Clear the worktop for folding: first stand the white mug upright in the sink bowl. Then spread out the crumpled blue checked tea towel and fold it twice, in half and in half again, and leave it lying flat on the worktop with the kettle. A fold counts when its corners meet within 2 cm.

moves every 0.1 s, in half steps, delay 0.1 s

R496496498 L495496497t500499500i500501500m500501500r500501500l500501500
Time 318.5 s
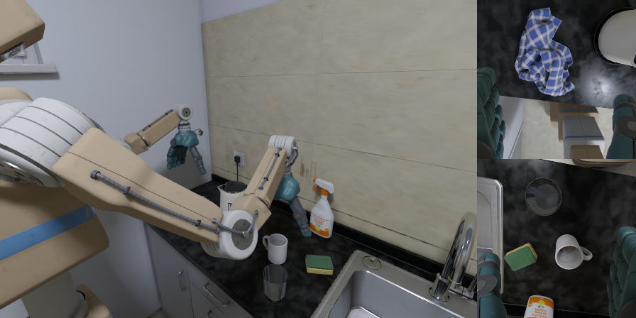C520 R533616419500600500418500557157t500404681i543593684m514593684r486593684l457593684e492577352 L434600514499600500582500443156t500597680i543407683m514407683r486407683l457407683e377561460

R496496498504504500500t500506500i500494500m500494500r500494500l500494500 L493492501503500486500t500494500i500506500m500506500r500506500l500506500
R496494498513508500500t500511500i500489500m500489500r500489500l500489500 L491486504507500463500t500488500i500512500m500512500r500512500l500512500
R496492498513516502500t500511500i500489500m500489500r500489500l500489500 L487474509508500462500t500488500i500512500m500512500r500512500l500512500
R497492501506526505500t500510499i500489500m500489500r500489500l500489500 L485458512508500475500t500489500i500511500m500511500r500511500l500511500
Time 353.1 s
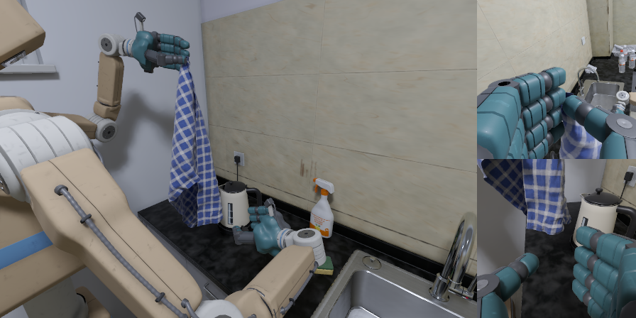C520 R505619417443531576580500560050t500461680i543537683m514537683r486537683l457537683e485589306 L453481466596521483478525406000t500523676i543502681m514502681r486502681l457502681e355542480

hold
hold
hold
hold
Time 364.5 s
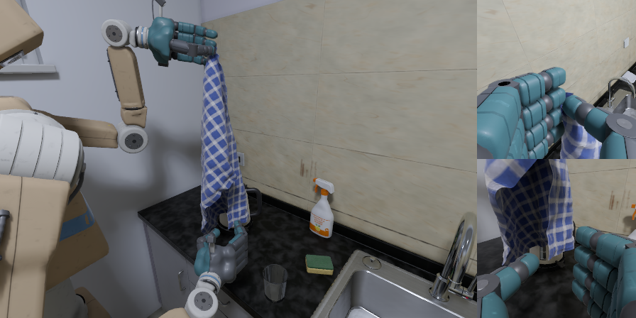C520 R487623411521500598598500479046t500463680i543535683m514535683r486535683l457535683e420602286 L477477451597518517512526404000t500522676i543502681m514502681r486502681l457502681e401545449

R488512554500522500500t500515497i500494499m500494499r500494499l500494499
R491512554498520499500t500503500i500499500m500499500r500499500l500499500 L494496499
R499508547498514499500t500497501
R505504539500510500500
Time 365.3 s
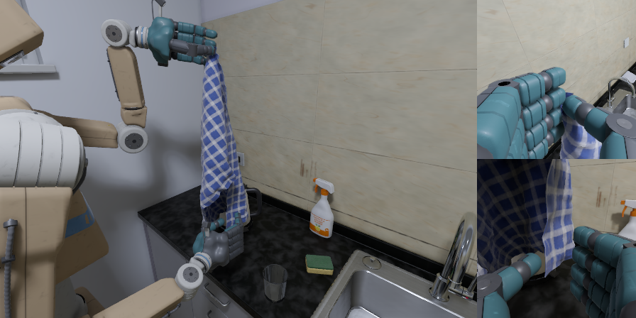C520 R489627431537499593593500463043t500464680i543533683m514533683r486533683l457533683e410608309 L477476451597517517512526404000t500522676i543502681m514502681r486502681l457502681e402545449

R511498523
R509498518
R502498510
hold
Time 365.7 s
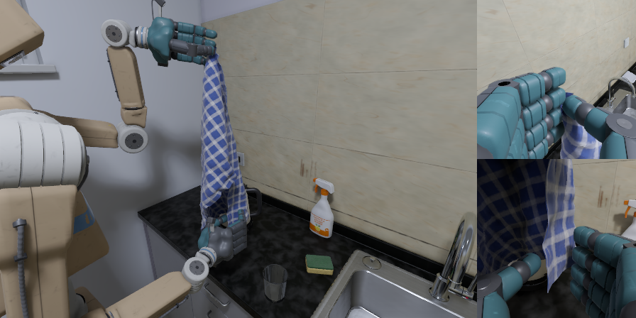C520 R491627435537499593593500463044t500464680i543533683m514533683r486533683l457533683e413609312 L477477451597517517512526404000t500522676i543502681m514502681r486502681l457502681e401545449

R496496498
Rt500502500i500498500m500498500r500498500l500498500
Rt500505500i500496500m500496500r500496500l500496500
Ri500496500m500496500r500496500l500496500
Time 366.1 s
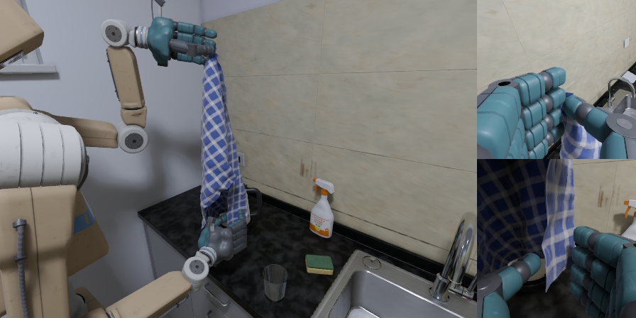C520 R491627435537499593593500463041t500465680i543532683m514532683r486532683l457532683e413609312 L477476451597517517512526404000t500522676i543502681m514502681r486502681l457502681e401545449

Ri500496500m500496500r500496500l500496500
Rt500504500i500496500m500496500r500496500l500496500
Rt500504500i500496500m500496500r500496500l500496500
Rt500504500i500496500m500496500r500496500l500496500
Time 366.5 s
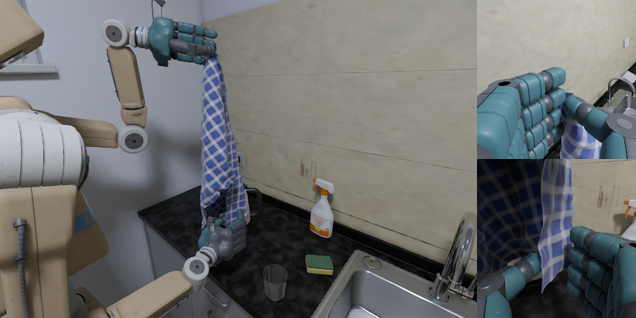C520 R491627435537499593593500463032t500470680i543527683m514527683r486527683l457527683e413609312 L477476451597517517512526404000t500522676i543502681m514502681r486502681l457502681e401545449

Rt500504500i500496500m500496500r500496500l500496500
Rt500504500i500496500m500496500r500496500l500496500
Rt500504500i500496500m500496500r500496500l500496500
Rt500504500i500496500m500496500r500496500l500496500
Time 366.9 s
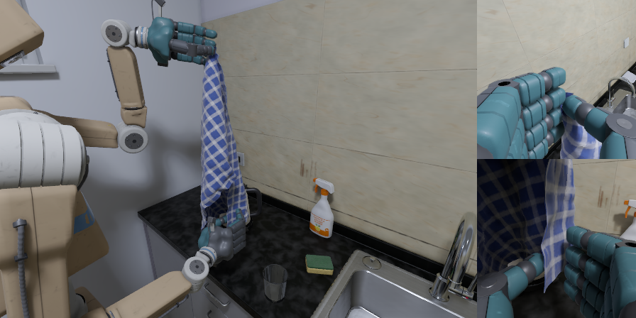C520 R491627435537499593593500463023t500474680i543522683m514522683r486522683l457522683e413609312 L477476451597517517512526404000t500522676i543502681m514502681r486502681l457502681e401545449

Rt500504500i500496500m500496500r500496500l500496500
Rt500504500i500496500m500496500r500496500l500496500
Rt500504500i500496500m500496500r500496500l500496500
Rt500504500i500496500m500496500r500496500l500496500
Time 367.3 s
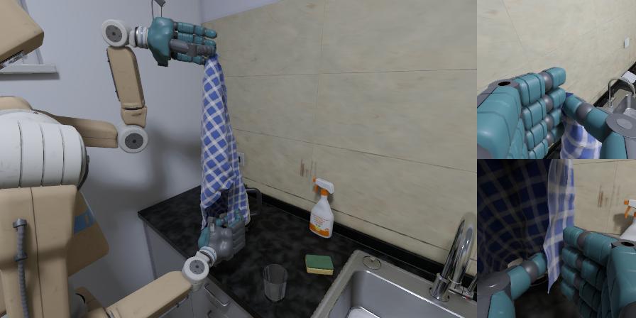C520 R491627435537499593593500463014t500478680i543518683m514518683r486518683l457518683e413609312 L477476451597517517512526404000t500522676i543502681m514502681r486502681l457502681e401545449

Rt500504500i500496500m500496500r500496500l500496500
Rt500504500i500496500m500496500r500496500l500496500
Rt500504500i500496500m500496500r500496500l500496500
Rt500504500i500496500m500496500r500496500l500496500
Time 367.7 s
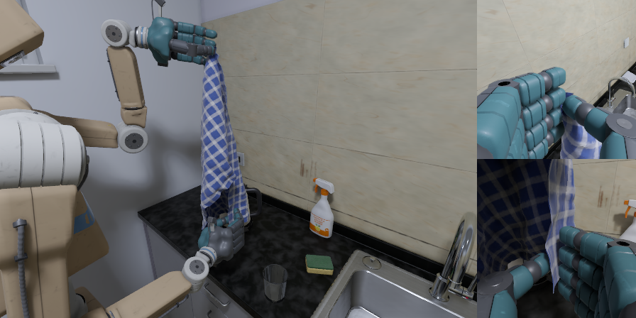C520 R491627435537499593593500463006t500481680i543513683m514513683r486513683l457513683e413609312 L477476451597517517512526404000t500522676i543502681m514502681r486502681l457502681e401545449

Rt500504500i500496500m500496500r500496500l500496500
Rt500504500i500496500m500496500r500496500l500496500
Rt500504500i500496500m500496500r500496500l500496500
Rt500504500i500496500m500496500r500496500l500496500
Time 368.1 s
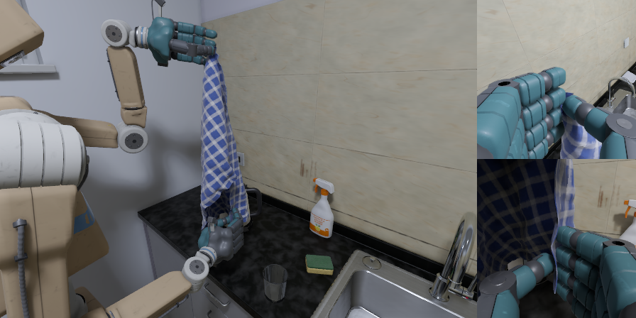C520 R491627435537499593593500463000t500485680i543508683m514508683r486508683l457508683e413609312 L477476451597517517512526404000t500522676i543502681m514502681r486502681l457502681e401545449

Rt500504500i500496500m500496500r500496500l500496500
Rt500504500i500496500m500496500r500496500l500496500
Rt500505498i500498499m500498499r500498499l500498499
Rt500516493i500493497m500493497r500493497l500493497
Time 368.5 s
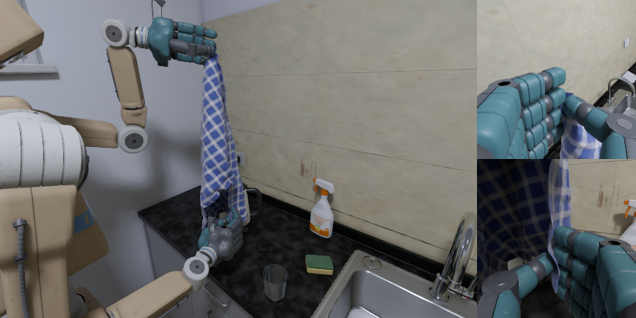C520 R491627435537499593593500463000t500485681i543507684m514507684r486507684l457507684e413609312 L477476451597517517512526404000t500522676i543502681m514502681r486502681l457502681e401545449

Rt500525487i500489495m500489495r500489495l500489495
Rt500527485i500488494m500488494r500488494l500488494
hold
Rt500526486i500489495m500489495r500489495l500489495
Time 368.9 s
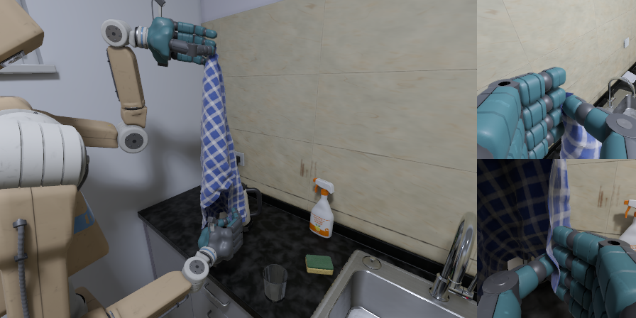C520 R491627435537499593593500463000t500488680i543505683m514505683r486505683l457505683e413609312 L477476451597517517512526404000t500522676i543502681m514502681r486502681l457502681e401545449

hold
hold
hold
hold
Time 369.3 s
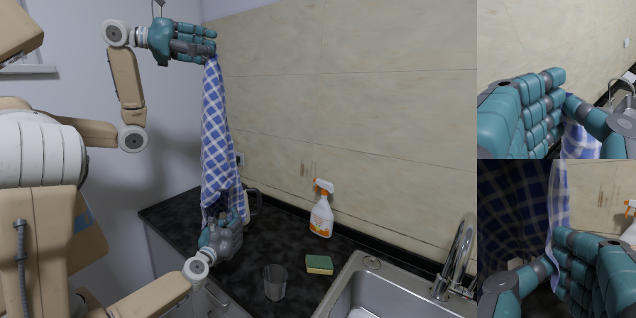C520 R491627435537499593593500463000t500488680i543505683m514505683r486505683l457505683e413609312 L477476451597517517512526404000t500522676i543502681m514502681r486502681l457502681e401545449

hold
hold
hold
hold
R502490496497500496500 L488502505496496498500
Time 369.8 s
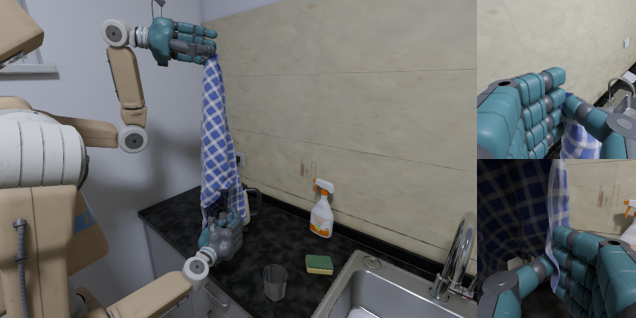C520 R491627435537499593593500463000t500488680i543505683m514505683r486505683l457505683e413609312 L477476451597517517512526404000t500522676i543502681m514502681r486502681l457502681e401545449

R508480493493500492500 L476508512492492498500
R517466489489500483500 L458514526487488498500
R526452484485500477500 L442520540484482496500
R533438479480498469500 L429530551478476495500
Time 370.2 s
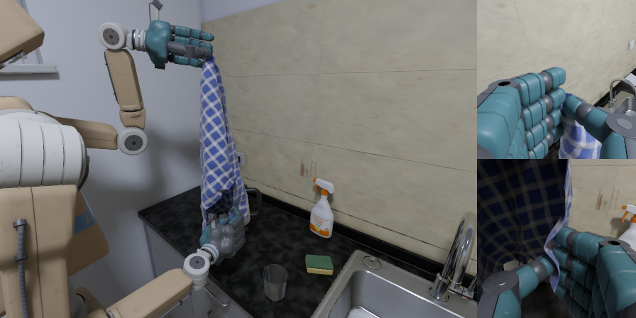C520 R494622433537502593592489463000t500488680i543505683m514505683r486505683l457505683e417609308 L471479456596517523519519404000t500522676i543502681m514502681r486502681l457502681e397549452

R538430474478498464500 L422536557473474495500
R540424474477498461500 L417538561472472497500
R541422476475498460500 L414542562472470497500
R540418480475498460500 L416548563471470494500
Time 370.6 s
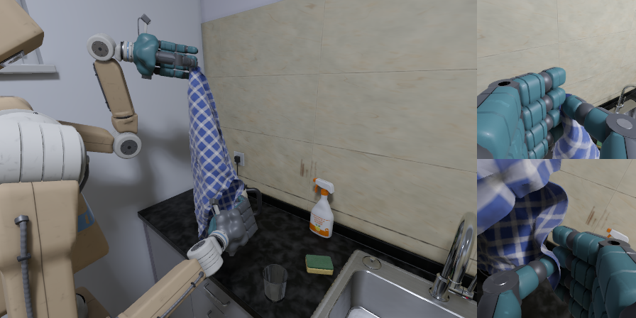C520 R503607428536509593586459470000t500488679i543505683m514505683r486505683l457505683e432607299 L454488469590520538539499408000t500522676i543502681m514502681r486501681l457502681e384554461

R533414483475496460500 L420556560471470494500
R527410487475496460500 L422564557473472495500
R524406492475494460500 L425570554474472494500
R517404497475492460500 L432576550475472492500
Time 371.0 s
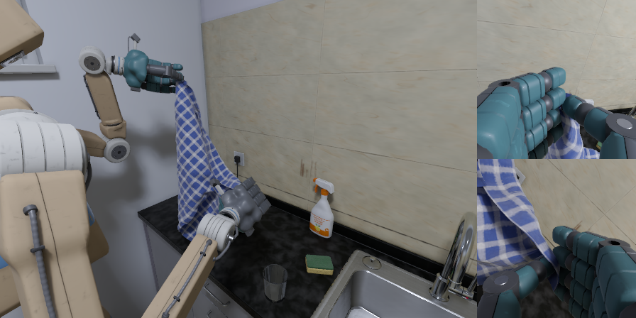C520 R511589425536516592571431484000t500488679i543505683m514505683r486505683l457505683e457600290 L437502482582525552557479421000t500522676i543502681m514502681r486501681l457502681e365564467

R513402502477490461500 L438582547477474493500
R512400504477490461500 L441586546478474491500
R509398505476490463500 L441586546478474491500
R501396507477488461500 L441588542478476491500
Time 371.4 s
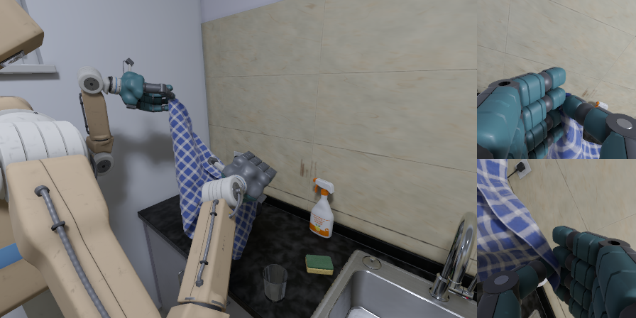C520 R514568425534523591548412504000t500488679i543505683m514505683r486505683l457505683e486581288 L424521493572530563569461439000t500522676i543502681m514502681r486501681l457502681e347579462

R495394511478486460500 L442590538478478491500
R485394517481486459500 L447592534478482491500
R476394521484484456500 L454592528483486489500
R463398528488480458500 L460590520488488487500
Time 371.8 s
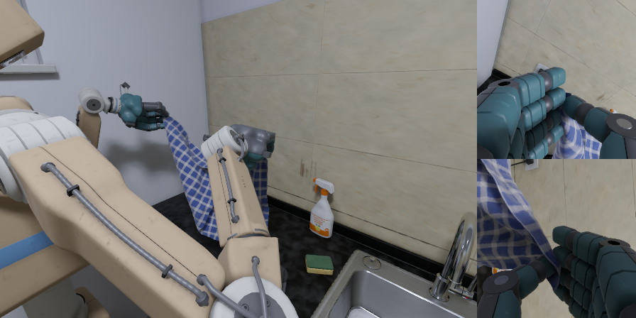C520 R512546428532528590518404523000t500488679i543505683m514505683r486505683l457505683e505559296 L413542501565536567574448457000t500522676i543502681m514501681r486501681l457502681e326590452

R457404532490480459500 L468586510494488486500
R450410533493478461500 L475580505497492485500
R446412535495478461500 L479578501497494485500
R442414538497478462500 L480576499497496485500
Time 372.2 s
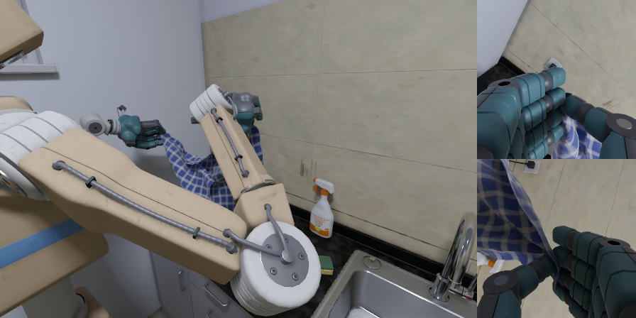C520 R503526436526526593484406531000t500488679i543505683m514505683r486505683l457505683e511558317 L407561503563532570570438465000t500522676i543502681m514501681r486501681l457502681e316603429

R440416539496478464500 L480576499498498486500
R437418540495478461500 L481574497497500487500
R436420541497478462500 L485570494497502487500
R437432540499478466500 L491562491499504488500
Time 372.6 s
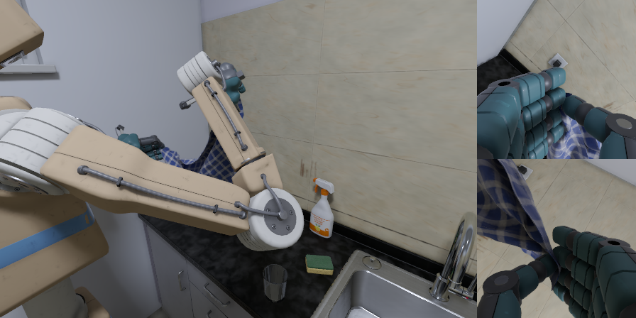C520 R490508445517524596453417529000t500488679i543505683m514505683r486505683l457505683e510557348 L404578503566527570564430468000t500522676i543502681m514501681r486501681l457502681e309607408

R442444535500482469500 L497554489500504491500
R446452531501484471500 L500546487502506492500
R449458530502486474500 L503540486501506494500
R448464532503486477500 L504536484501508494500
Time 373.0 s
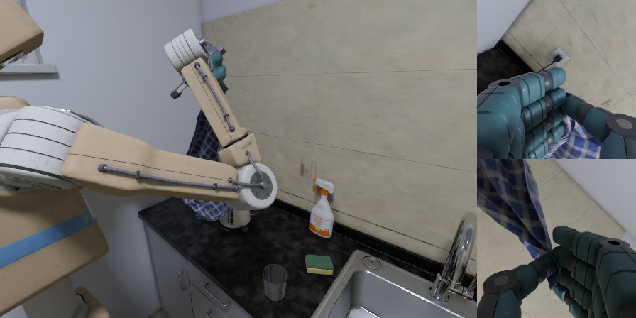C520 R477496453509521597432430521000t500488679i543505683m514505683r486505683l457505683e501555372 L403590501570522568558426465000t500522676i543502681m514501681r486501681l457502681e308608396

R445466533503486477500 L505534482503510495500
R443468532503486477500 L506534483503510495500
R443470532505486478500 L509532482503510495500
R446472531506486476500 L511532479503510495500
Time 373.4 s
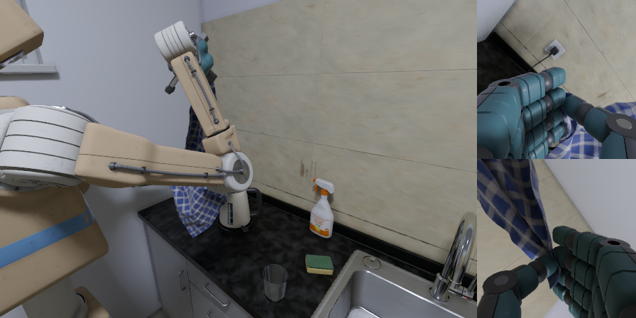C520 R465490461502518598418443512000t500488679i543505683m514505683r486505683l457505683e487554389 L405599498575517564552424460000t500522676i543502681m514502681r486501681l457502681e308608390

R446472531506486476500 L511532479504512497500
R444472530505486478500 L511530479504512497500
R444472530505486478500 L511530479503510495500
R446472531505486478500 L511532479503510495500
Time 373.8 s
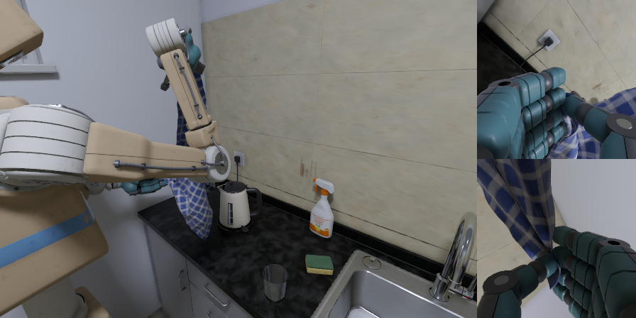C520 R452484469494516599409459501000t500488679i543505683m514505683r486505683l457505683e473553400 L407606494580513559546424455000t500522676i543502681m514502681r486501681l457502681e309608385

R446472531505486478500 L511532479505512496500
R447472529506486479500 L511530479504512497500
R450474528506486479500 L510528480504510497500
R462480521504490484500 L508520484504508497500
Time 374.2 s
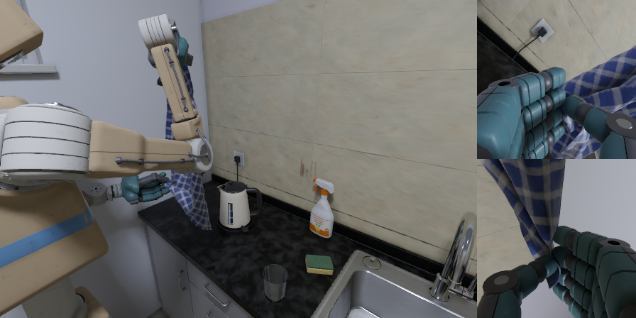C520 R440479477486514598404475490000t500488679i543505683m514505683r486505683l457505683e462549407 L410614490584509553540424449000t500522676i543502681m514502681r486501681l457502681e310608384

R476486512503494490500 L506512488501506498500
R488490501503496495500 L505504491
R497494496
L502498496
